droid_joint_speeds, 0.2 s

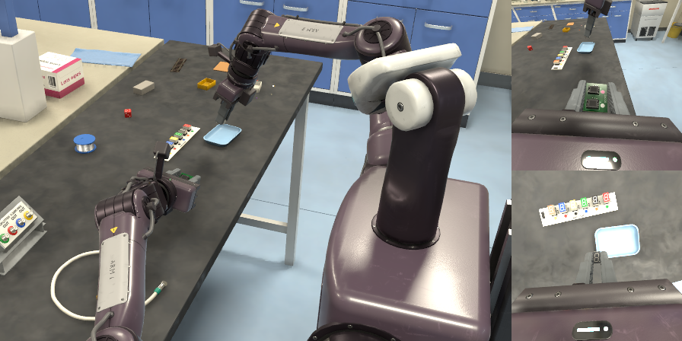R joints -23 118 3 70 -53 27 -76, 519 -651 93, 37 -10 -92, -20 -98 3, 11. L joints 72 -6 -75 67 -33 8 -126, 489 -349 108, 0 -95 -32, -99 4 -13, 34. Torso joints 607. Camera 65 620 801, 23 -81 -54, -95 -30 3

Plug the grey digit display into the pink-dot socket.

[1.02, -0.08, -0.27, 1.04, -0.45, -0.57, 0.17, 1.00, -0.05, -0.03, 0.07, -0.03, -0.04, -0.01, 0.16, 0.80, 0.000]
